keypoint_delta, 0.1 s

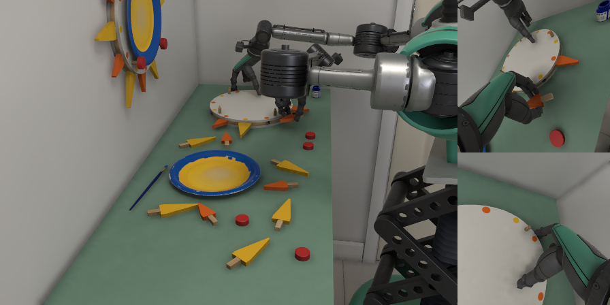R 47 569 1553, 15 98 -13, -70 20 68, 96, tips 16 -12 123, 24 106 124, 7 106 125, -10 40 66, -21 39 60. L 173 555 1304, 1 100 -1, 65 -1 -76, 24, tips 15 -27 124, 24 -67 125, 7 -67 125, -10 -43 56, -22 -41 51. Base. Camera 603, -1 46 89, 100 3 0

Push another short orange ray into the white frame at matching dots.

R500500500t500500501i500500500m500500500r500500499l500500500 L495501497494500515505499485t501488497i499507498m500505498r500500500l501500500 B500500500
